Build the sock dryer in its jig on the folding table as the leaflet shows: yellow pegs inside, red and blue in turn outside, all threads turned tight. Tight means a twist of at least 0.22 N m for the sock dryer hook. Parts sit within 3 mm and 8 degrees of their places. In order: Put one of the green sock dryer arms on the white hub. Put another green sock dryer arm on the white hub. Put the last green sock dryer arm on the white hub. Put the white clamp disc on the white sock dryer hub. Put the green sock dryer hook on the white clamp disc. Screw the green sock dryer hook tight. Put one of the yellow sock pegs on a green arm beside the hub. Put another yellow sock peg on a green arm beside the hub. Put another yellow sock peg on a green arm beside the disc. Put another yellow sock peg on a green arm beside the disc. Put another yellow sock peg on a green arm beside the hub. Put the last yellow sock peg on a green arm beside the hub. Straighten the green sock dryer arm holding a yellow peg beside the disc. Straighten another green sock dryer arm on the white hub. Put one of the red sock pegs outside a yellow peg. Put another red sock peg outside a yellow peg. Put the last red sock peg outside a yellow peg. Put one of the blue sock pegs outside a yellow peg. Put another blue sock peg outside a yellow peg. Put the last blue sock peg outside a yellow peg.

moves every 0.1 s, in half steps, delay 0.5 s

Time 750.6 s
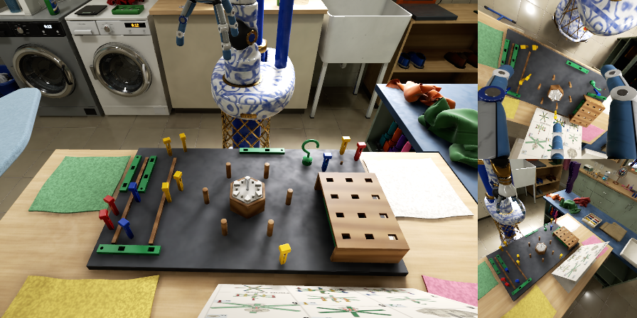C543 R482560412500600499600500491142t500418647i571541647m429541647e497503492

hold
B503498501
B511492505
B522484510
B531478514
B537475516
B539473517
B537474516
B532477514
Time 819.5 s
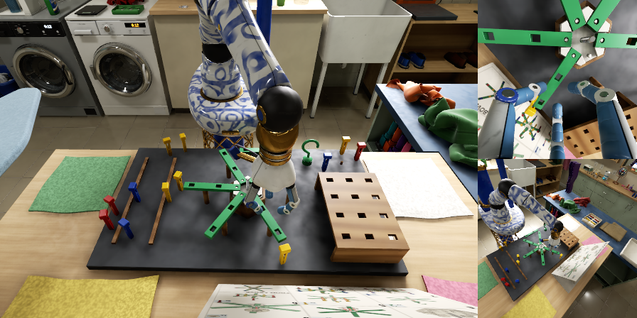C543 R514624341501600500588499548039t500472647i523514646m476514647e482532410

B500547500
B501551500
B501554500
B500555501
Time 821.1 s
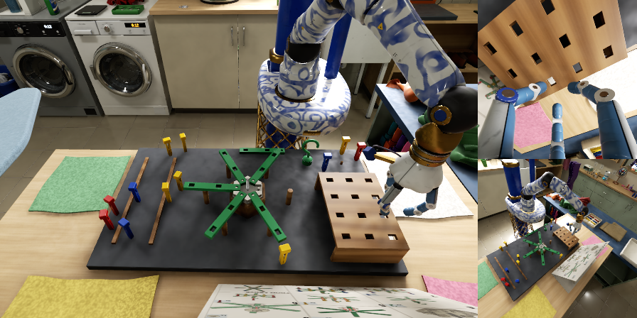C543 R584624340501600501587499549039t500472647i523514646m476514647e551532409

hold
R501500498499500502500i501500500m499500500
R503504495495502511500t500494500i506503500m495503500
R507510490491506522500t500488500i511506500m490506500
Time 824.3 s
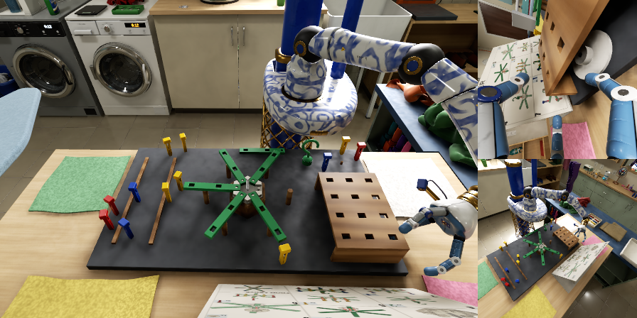C543 R587637323415537464544589486099t500442647i549528646m450529647e606575408

R469500509
R474500507
R485500504i502502500
R495500502
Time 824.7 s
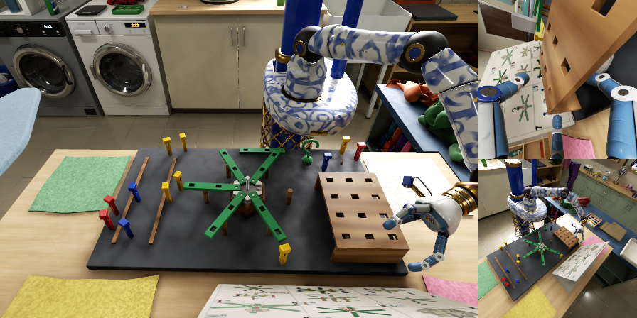C543 R581637325415537464544589486099t500442647i549528647m450529647e605568408

hold
hold
R515496501i502501500
R530492504
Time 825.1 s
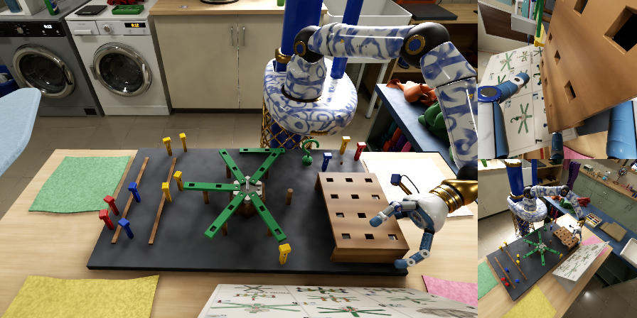C543 R575637327415537464544589486099t500442647i549528647m450529647e603564409

R542492510i501500500
R547494517i499499500
R552496521
R552494521500500504500t500497500i502501500m497502500
R547486514504498518500t500491500i507504500m492505500
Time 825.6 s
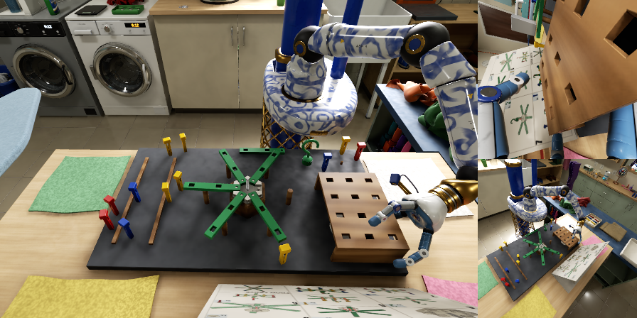C543 R575637327414537464544589486100t500442647i550529647m450529647e604564409

R539480506511494532500t500487500i512507500m488507500
R529478501512494535500t500486500i511507500m489506500
R516482499508496529500i507504500
R507490499504496518500
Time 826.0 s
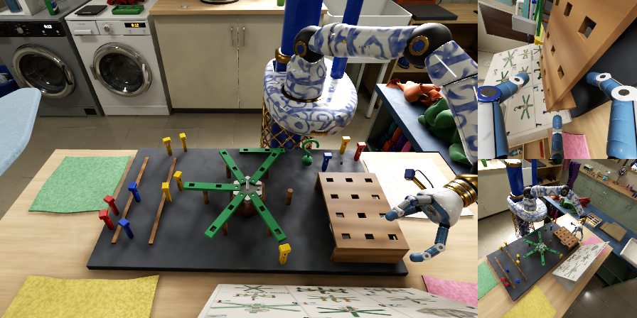C543 R585635330415537464544589487100t500442647i551529647m450529647e607565411

hold
Rt500501500
hold
R498500499
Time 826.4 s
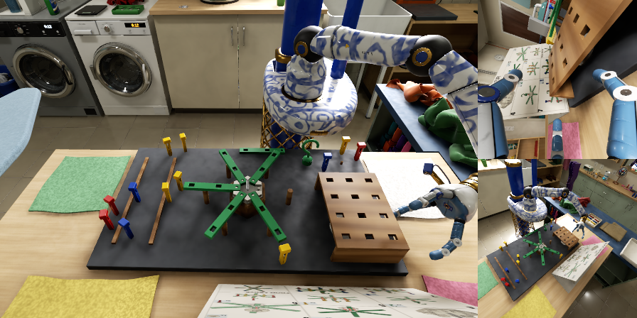C543 R593632332411526463531595492121t500432647i559534647m441534647e612573413

R489504495
R480508490
R469512487
R463514484
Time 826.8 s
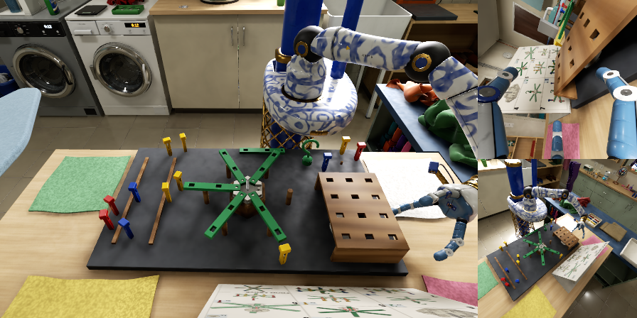C543 R594630332409518462521598496132t500425647i564537647m436537647e613576414

R459516484
R459516484
R464514487
R470512489
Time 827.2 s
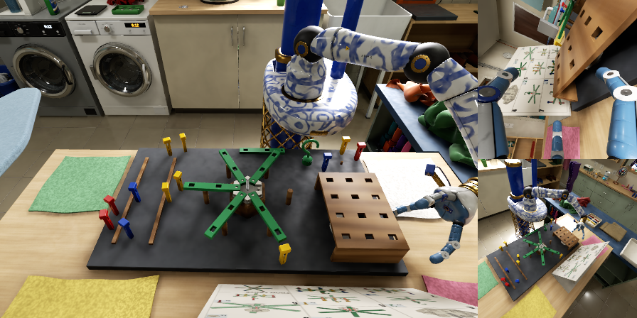C543 R591631331409518462521598496132t500426647i564537647m436537647e612577413

R470508494
R470504498
R470500501
R470500503
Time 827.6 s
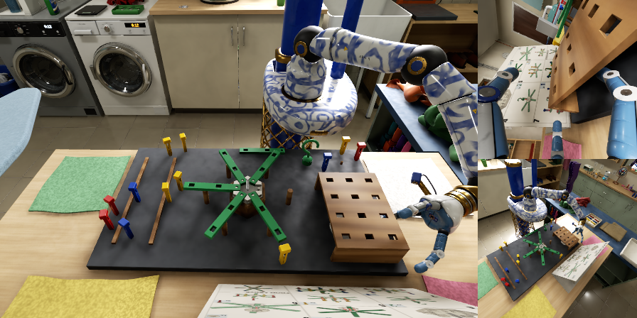C543 R583635327409518462521598496132t500426647i564537647m436537647e610577411

R470500501
R475500501
R486500502
R496498500
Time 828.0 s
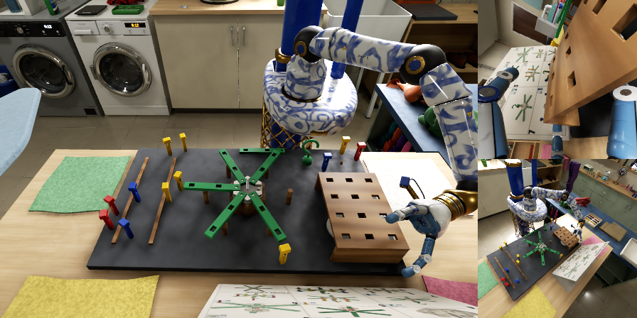C543 R576636326409517462521598495131t500426647i563537647m436537647e608576409

hold
hold
R514494503
R531486509
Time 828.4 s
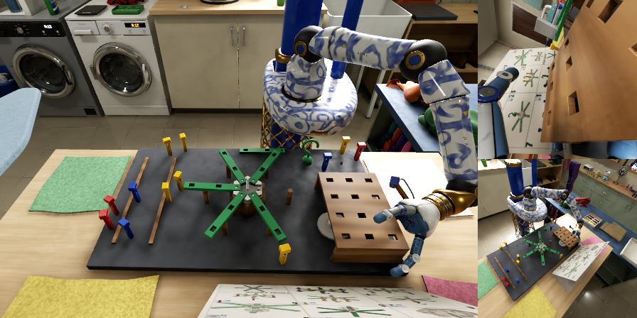C543 R571636327409518462521598495131t500426647i563537647m436537647e606573409

R544482515
R548480520
R552480521
R552478521
R552478521
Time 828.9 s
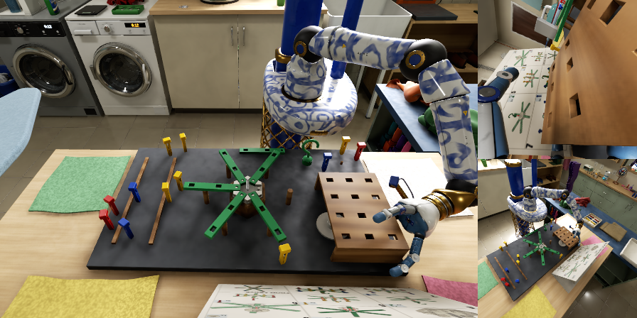C543 R571636327409518462521598495131t500426647i564537647m436537647e607573409

R549476522t500503500i498499500m502499500
R540466518t500508500i494496500m506496500
R528450512t500511500i491495500m510495500
R513434506497502496500t500510500i501500500m509495500
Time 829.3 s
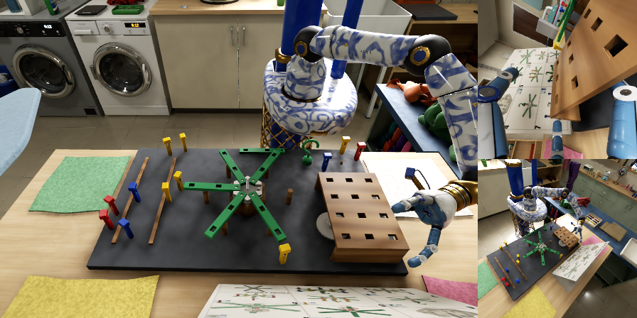C543 R582632330409518462521598496131t500426647i564537647m436537647e610571412

R498424504491502491500t500507500m508496500
R484434505477502470500t500504500m503498500
R473452509463502453500t500499500i500499500m500500499e461390525
R468472511455506442500t500497500i492495501m504497500e453394528
